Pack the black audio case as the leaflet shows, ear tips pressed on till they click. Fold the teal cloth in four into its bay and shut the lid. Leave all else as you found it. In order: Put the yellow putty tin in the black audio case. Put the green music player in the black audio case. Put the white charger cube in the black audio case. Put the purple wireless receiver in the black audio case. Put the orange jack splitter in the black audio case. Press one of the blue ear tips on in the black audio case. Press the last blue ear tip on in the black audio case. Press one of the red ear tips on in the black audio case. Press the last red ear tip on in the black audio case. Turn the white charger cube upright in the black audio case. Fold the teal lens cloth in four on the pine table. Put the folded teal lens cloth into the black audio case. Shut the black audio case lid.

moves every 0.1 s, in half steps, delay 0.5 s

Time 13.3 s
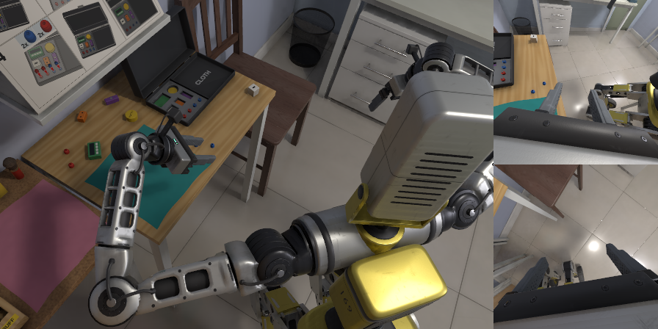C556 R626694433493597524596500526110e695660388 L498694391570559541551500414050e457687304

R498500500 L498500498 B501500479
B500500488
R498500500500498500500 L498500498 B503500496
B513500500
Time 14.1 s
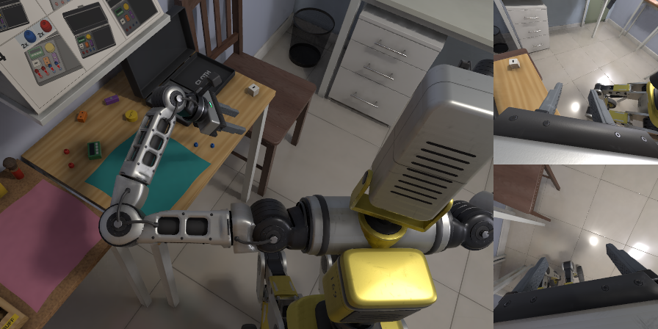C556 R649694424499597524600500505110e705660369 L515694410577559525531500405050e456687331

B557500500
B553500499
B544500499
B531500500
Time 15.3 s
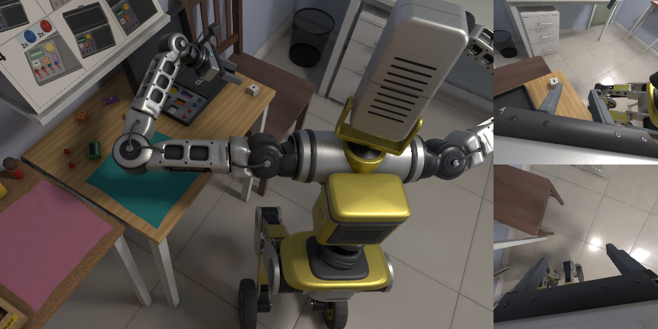C556 R646694468498597524600500506110e702660414 L512694453577559526532500405050e453687373

B504500560
B504500566
R498500500 B504500572
B504500576
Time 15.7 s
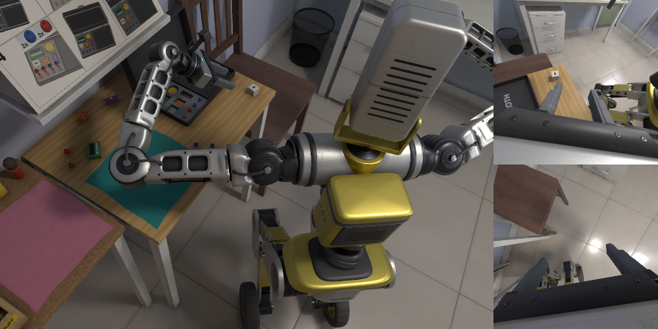C556 R636694474496597524599500516110e696659427 L504694446574559533541500409050e454687359

B504501578
L500500498 B504501579
B504500580
B504500580
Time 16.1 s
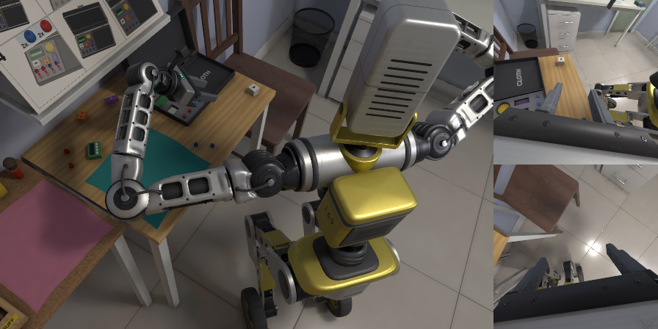C556 R614694484491597523594500534110e682659450 L490694431566559546557500418050e458687335

B504500578
B504501575
B503501570
L500500502 B503500565
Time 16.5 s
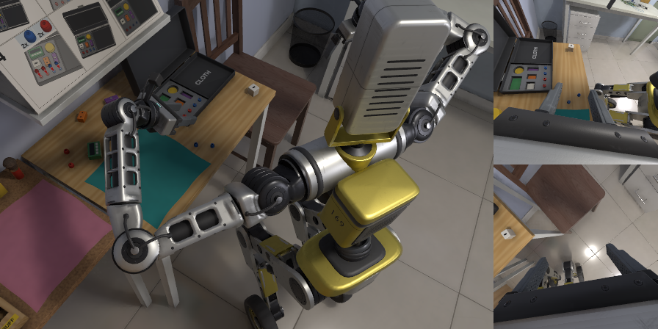C556 R585694489486597520583500556110e658659473 L477694408553559561575500434050e469687307

B503500560
B503500553
B502500545
R502500502 B502500536
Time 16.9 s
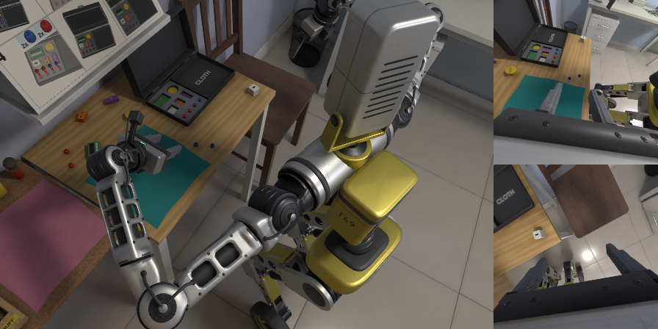C556 R556694488482597516568500574110e632659489 L470694384538559572589500454050e485687284

R502500502 B502500527
L500500502 B501500518
B500500509
R502500500 L500500502 B506500502
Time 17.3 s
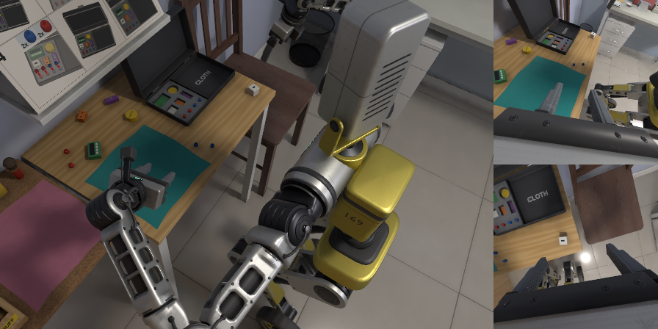C556 R535694482480597513554500584110e611659496 L468694365525559577595500470050e500687270

B520500500
B535500500
R496502503 B543500500
B540500500
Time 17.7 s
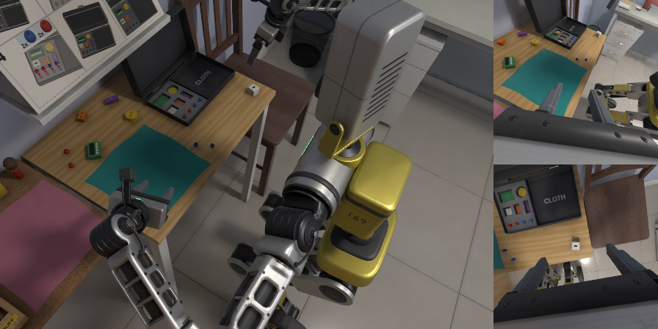C556 R527694479479597511547500588110e604659498 L469694357519559579597500477050e506687265

B528500500
hold
hold
hold
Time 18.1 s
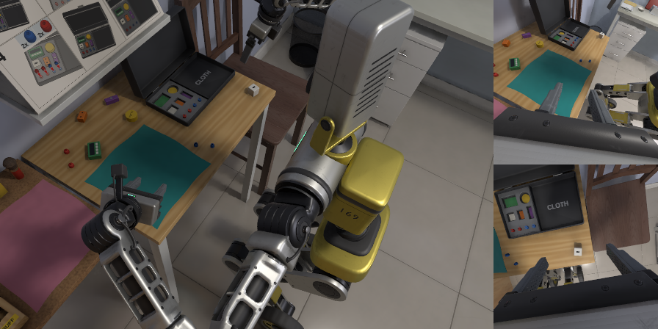C556 R518694484478597511547500588110e593660504 L460694362519559579597500477050e495687272

hold
hold
hold
L492512529496494501503
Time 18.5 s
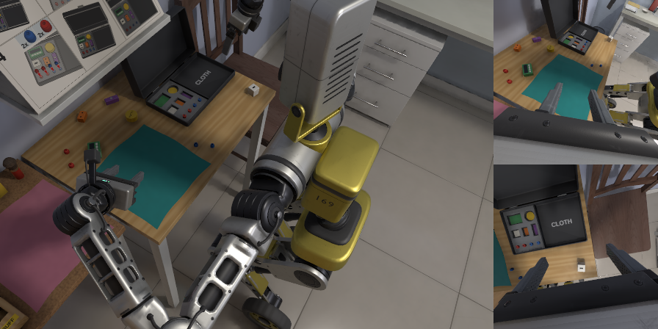C556 R509694489479597511547500588110e586660508 L451694367519559579597500477050e488687275

L485526561492486501500
L480538582488482502500
L475542593486480502500
L474542597486478502500e440442556
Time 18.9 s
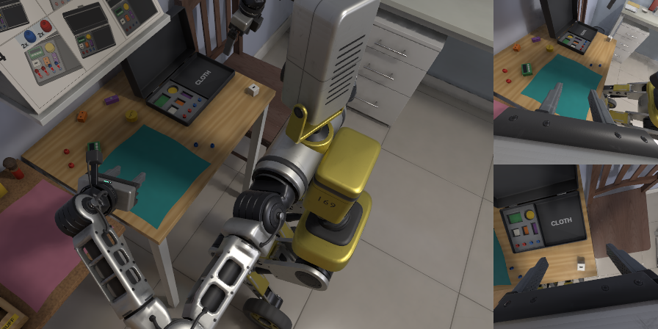C556 R510694489478597511547500588110e587660507 L452694367519559579597500477050e489687275

L476542597486476502500
L476542597486478502500
L474540597488478502500
L474542597488478500500
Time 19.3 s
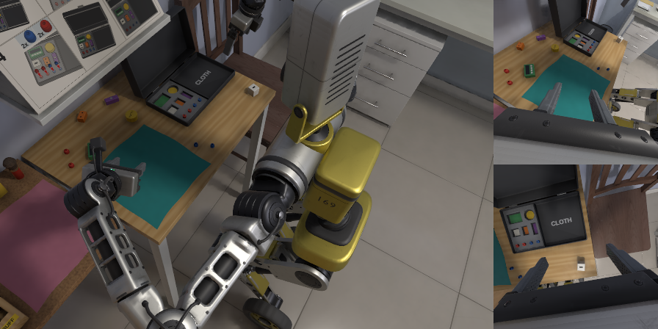C556 R510694489478597511547500588110e587660507 L448700380511564576599499487053e480676281

L476542597488478500500
L476542597486478500500e460470621
L476540597488476498500e468480626
L476540595488476498500
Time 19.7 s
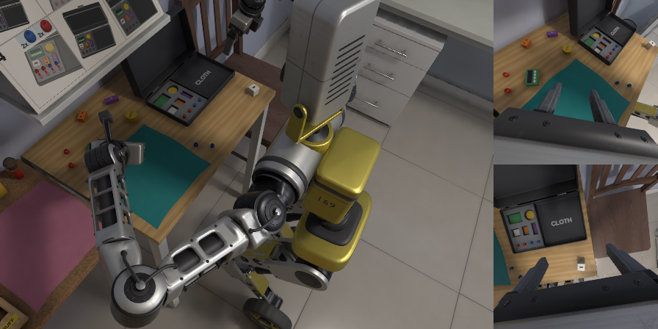C556 R510694489478597511547500588110e587660507 L443710401498573569600500503053e467663298

L475538591488478498500
L479532578490482498500
L485524559494486499500
L491512532
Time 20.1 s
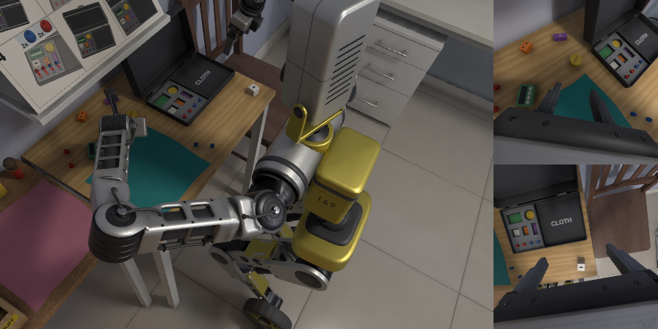C556 R510694489478597511547500588110e587660507 L437719422489579560598500519053e458656325

L496504511498498500500
hold
L500500500
L500502498
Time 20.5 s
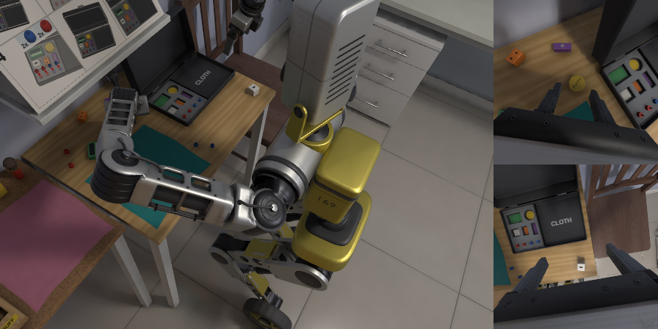C556 R510694489478597511547500588110e587660507 L433727440483584551595500533053e456656347

L500518498
L502532500
L504524499
hold
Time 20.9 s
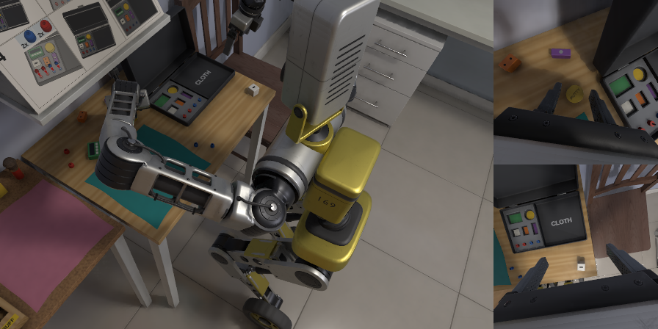C556 R510694489478597511547500588110e587660507 L432728443482585549594500534053e456657349

hold
hold
L500500500502500500472
hold
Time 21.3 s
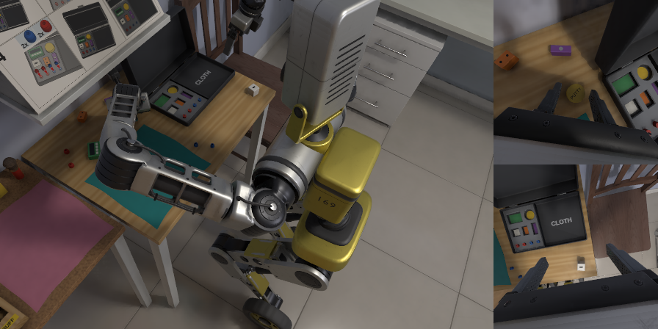C556 R510694489478597511547500588110e587660507 L432732443482585549594500534053e456658350

hold
hold
hold
hold
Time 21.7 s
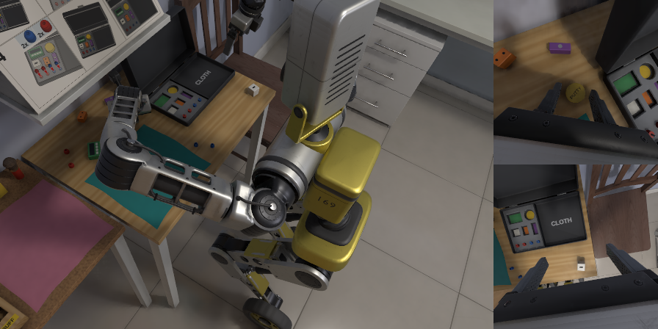C556 R510694489478597511547500588110e587660507 L432732443482585550594500534042e456658350

L504474501
L513450504500502500500
L546452511498510500500
L580472522498516500500e516468512
L598482534500522500500e518470526
L598488544500524500500
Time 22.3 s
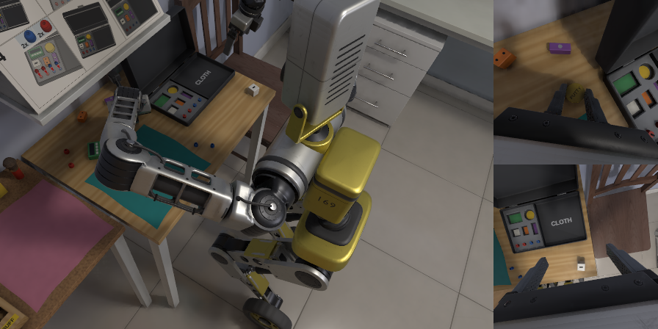C556 R510694489478597511547500588110e587660507 L433730443482585550594500535034e456657349

L577500565500526500500
L549510584500528500500
L526514581500524498500
L514510565502518498500
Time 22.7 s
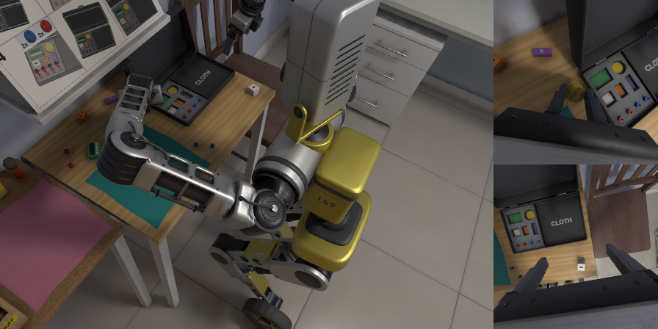C556 R510694489478597511547500588110e587660507 L448722447487585551597501524034e459651351

L507504535502510500500
L501502510
hold
hold
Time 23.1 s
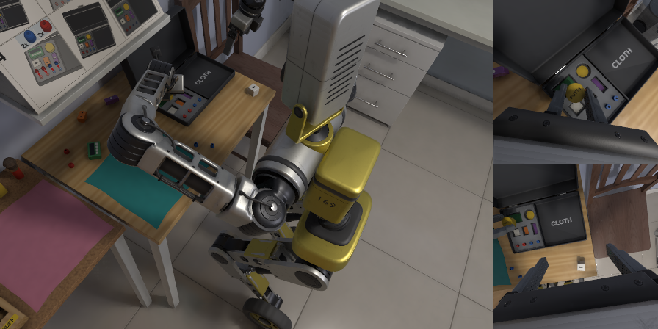C556 R510694489478597511547500588110e587660507 L460724463497585552600500505034e461657365

L499502520
L498506539
L500518530
L500524512
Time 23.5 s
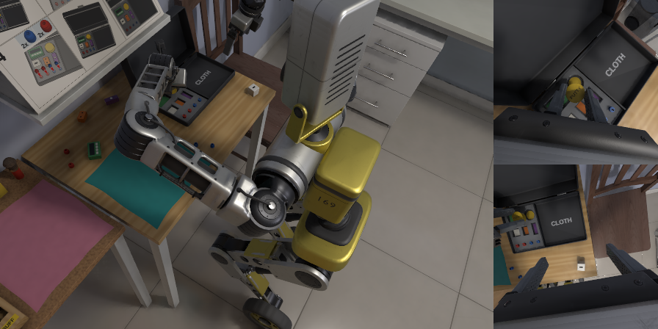C556 R510694489478597511547500588110e587660507 L461724468500585553600500500034e461660369

L499522504
L500516502
L500514500
L500512498
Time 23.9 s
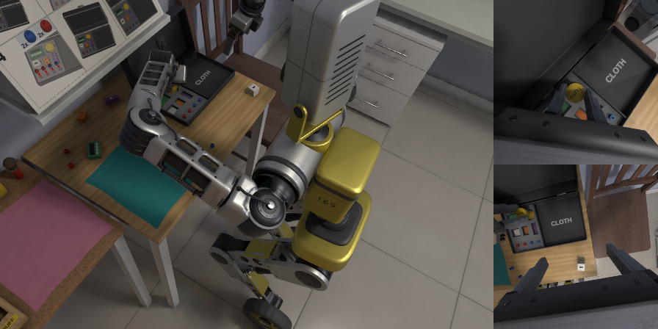C556 R510694489478597511547500588110e587660507 L461726473500585553600500500034e462663374

L500508500
hold
hold
L500502500500500500510
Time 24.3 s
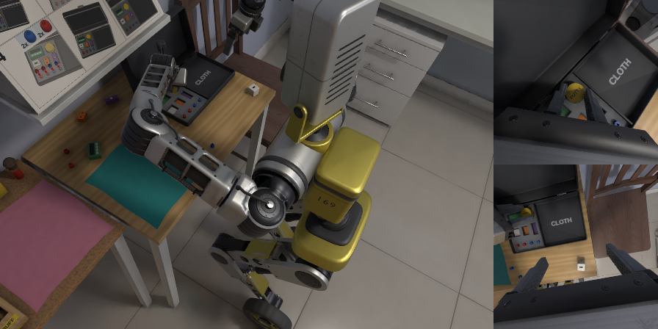C556 R510694489478597511547500588110e587660507 L460730474500585553600500500034e462665375

L500502500500500500506
hold
hold
L500488498
L499464492502498500500
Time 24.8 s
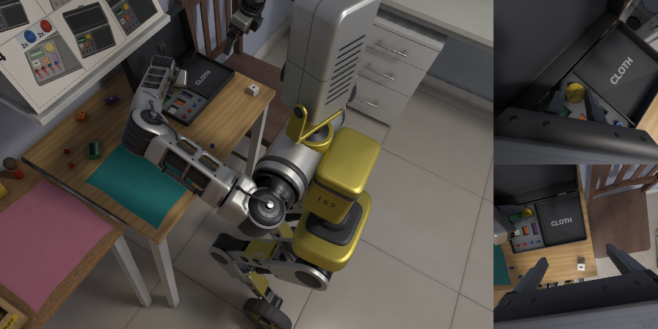C556 R510694489478597511547500588110e587660507 L461731473500585553600500500043e462665375

L498456470506494501500
L496472436510490500500
L487490413514488500500e485452411
L468498408512488500500e486464407
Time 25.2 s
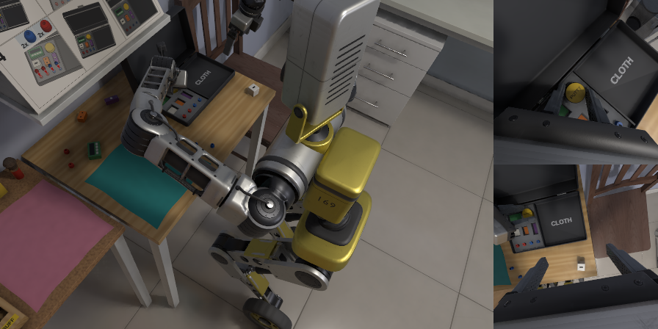C556 R510694489478597511547500588110e587660507 L460730473500585553600500501040e462665374

L452502412510490500510e486484409
L439506416508492501500
L434508421506492501500
L432506421506492499500
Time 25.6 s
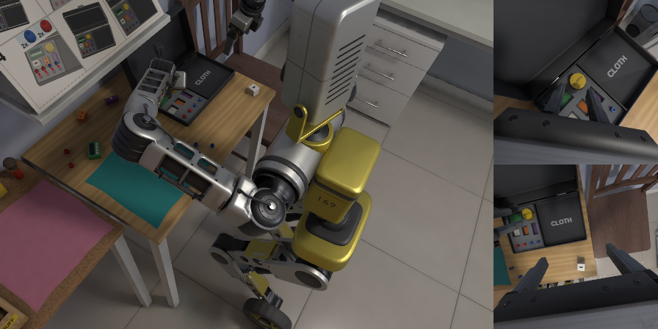C556 R510694489478597511547500588110e587660507 L459724461495581559600500507040e460655361

L430506422506494501500
L430506422506494501500
L432506423506494501500
L432506423506492501500
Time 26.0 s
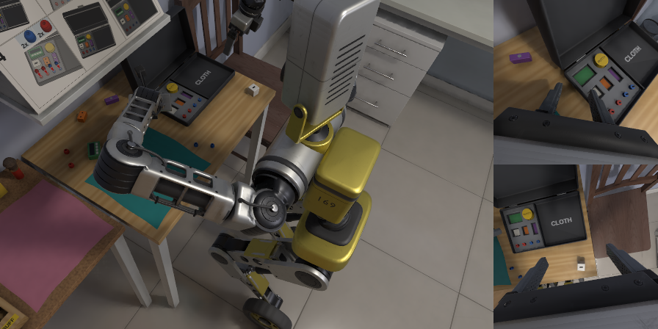C556 R510694489478597511547500588110e587660507 L447725442490576564599500514050e457655341

L432506423506492501500e512534433
L432504423506494501500e515534439
L439504430506494501500
L451506445504494501500
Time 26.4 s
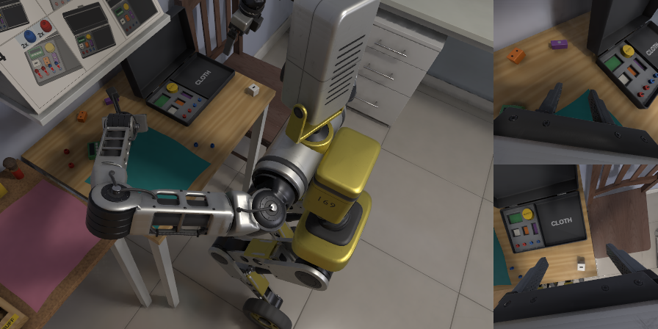C556 R510694489478597511547500588110e587660507 L432726425487573568598500519050e456663322

L469502466
L486500486
hold
L500500500
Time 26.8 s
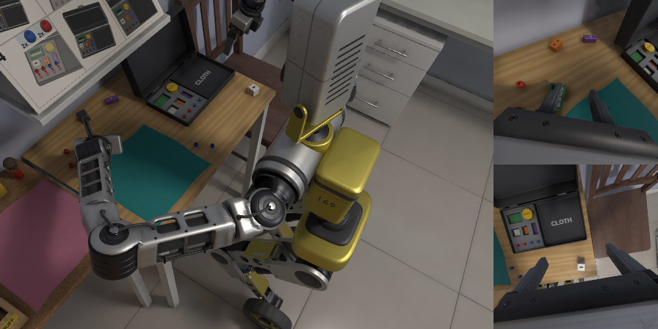C556 R510694489478597511547500588110e587660507 L417727409483569570597500524050e459671308

hold
hold
L502516500502498500500
L502530500
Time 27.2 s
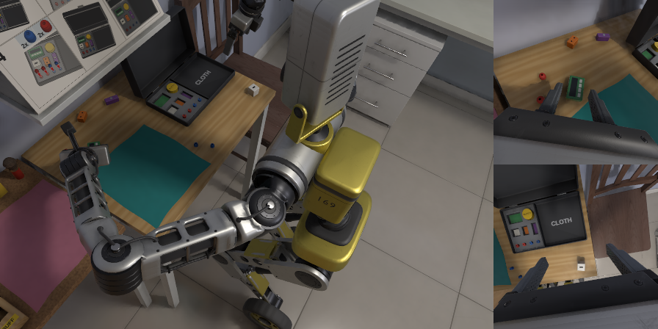C556 R510694489478597511547500588110e587660507 L413727404481568570597500526050e460673305

L502524500
hold
hold
L500500500500500500473
hold
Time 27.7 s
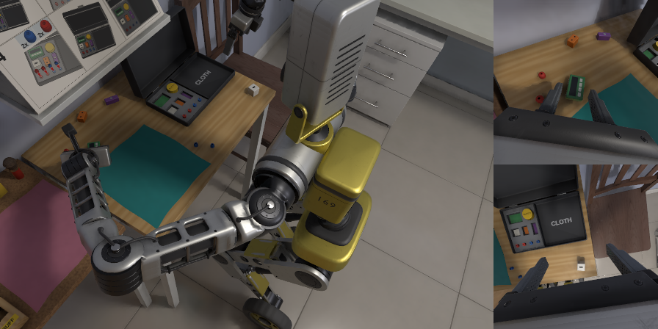C556 R510694489478597511547500588110e587660507 L413731404481568571596500526050e460675305

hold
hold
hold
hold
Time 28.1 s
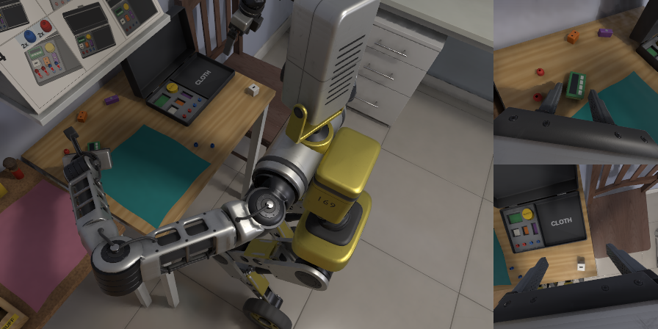C556 R510694489478597511547500588110e587660507 L413731404481568571596500526033e460675305

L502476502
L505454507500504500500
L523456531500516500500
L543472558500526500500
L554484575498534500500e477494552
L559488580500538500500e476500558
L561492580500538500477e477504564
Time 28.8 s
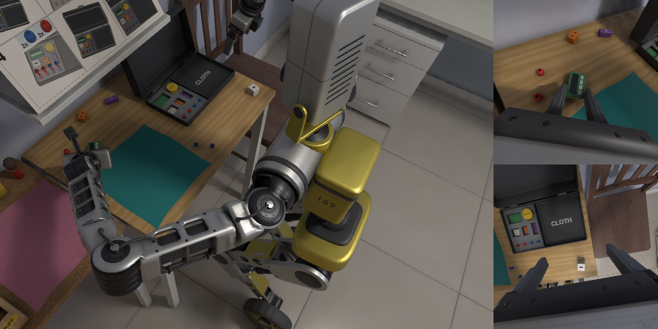C556 R510694489478597511547500588110e587660507 L414728404481568571597500526033e460673305

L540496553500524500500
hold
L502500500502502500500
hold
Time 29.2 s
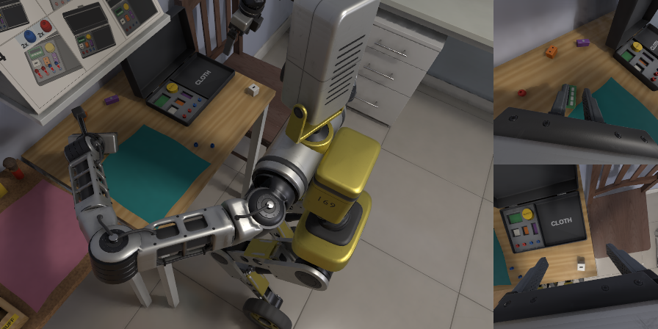C556 R510694489478597511547500588110e587660507 L423722417496568573600500505023e456672315

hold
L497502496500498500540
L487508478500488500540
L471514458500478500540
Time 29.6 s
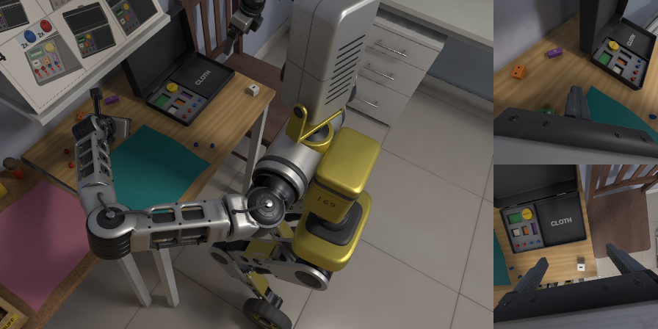C556 R510694489478597511547500588110e587660507 L430721426507568573600500491000e454673321

L461518441500470500511
L456520434500466500500
L461518441500468500500
L469514456500476500500
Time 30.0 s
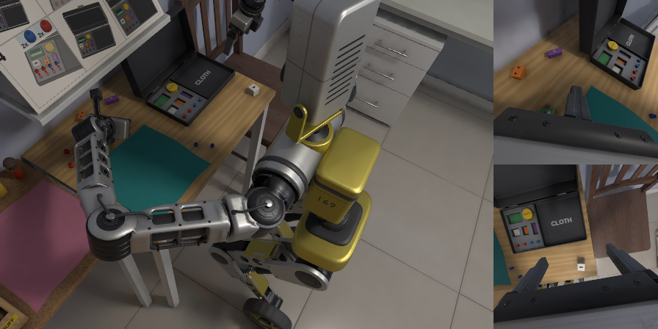C556 R510694489478597511547500588110e587660507 L430722426506568573600500492024e455673319

L485508478498488500500
L495502493
L500500500500500500500
hold
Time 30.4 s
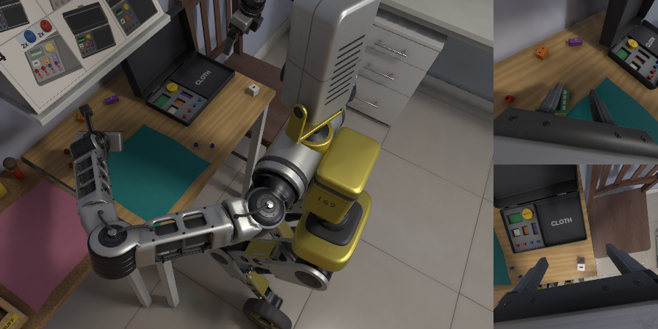C556 R510694489478597511547500588110e587660507 L421726413489568573599500515050e458673309

L500504500
L500518500500502500500
L500530500500504500500
L500522500
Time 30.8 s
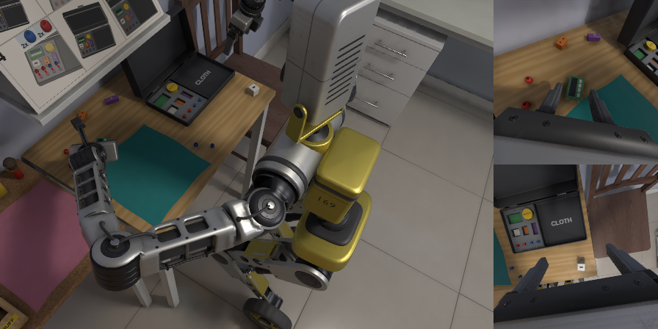C556 R510694489478597511547500588110e587660507 L418727408483568571597500523050e459672307

hold
hold
L500500500500500500473
hold
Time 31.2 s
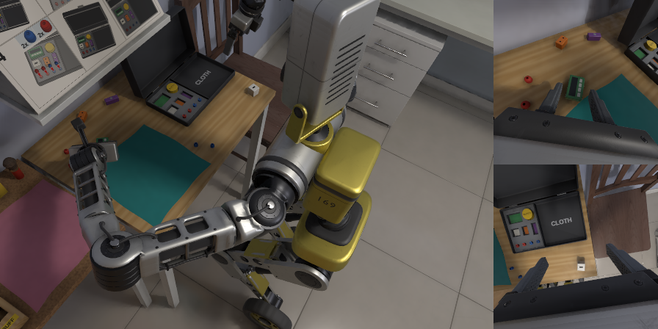C556 R510694489478597511547500588110e587660507 L418730408484568572598500522050e459674307

hold
hold
hold
hold
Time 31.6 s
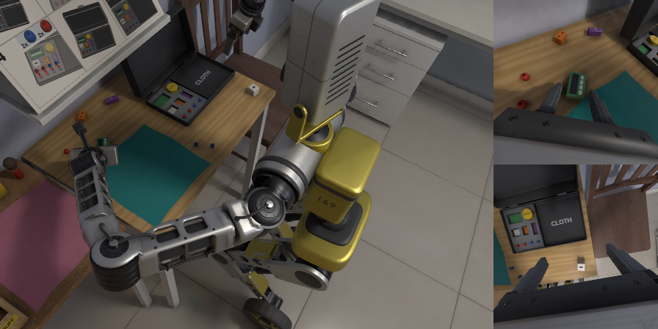C556 R510694489478597511547500588110e587660507 L418732408485568572598500521042e459675307

L501474504e502482502
L508452511500504500500
L528460538498518500500
L546482566500532500500
L557496584500540500500
L562498588500542500500
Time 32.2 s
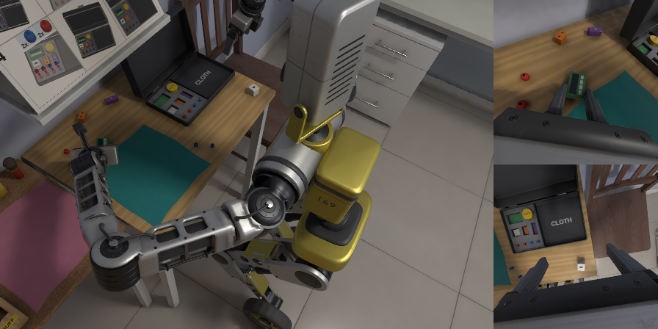C556 R510694489478597511547500588110e587660507 L418730409485568572598500521033e459673308

L564498588500544500500
L564500588502542500500
L561500586502540500500e487514589
L559500582500540500500
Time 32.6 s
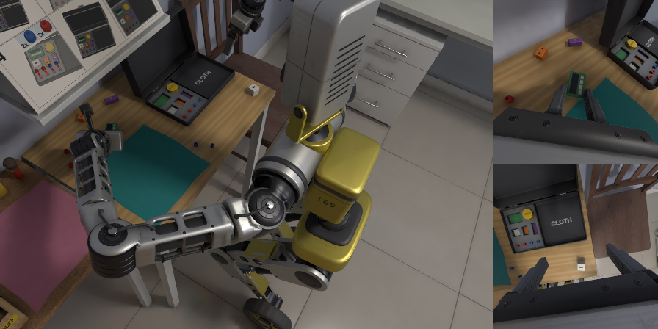C556 R510694489478597511547500588110e587660507 L427724421500568573600500500033e455673316

L549498570500534500500
L536500551500524500500
L518500526500512500500
hold
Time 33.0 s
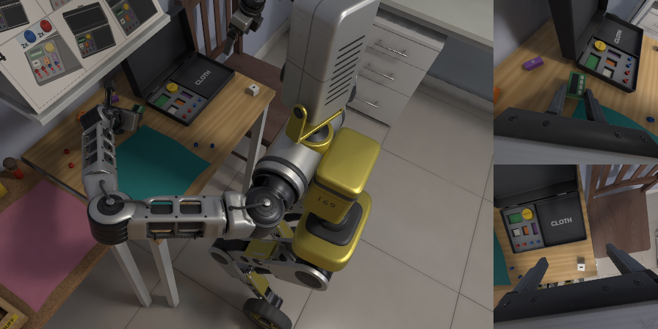C556 R510694489478597511547500588110e587660507 L441724440523568569595500468033e451677335

L500500500
hold
L503500504
L509502517
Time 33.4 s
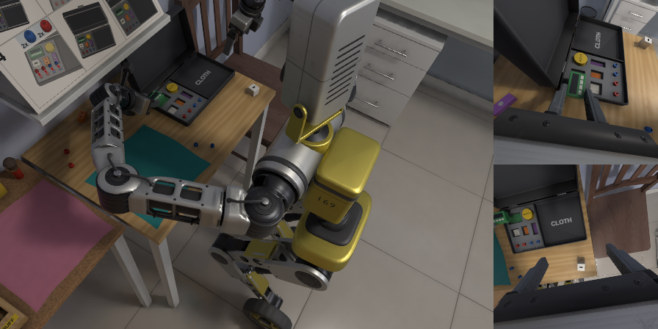C556 R510694489478597511547500588110e587660507 L449724452536568563587500451033e451679349

L517506530
L514516526
L508524513502500502500
L500524502
L500518500500500500500
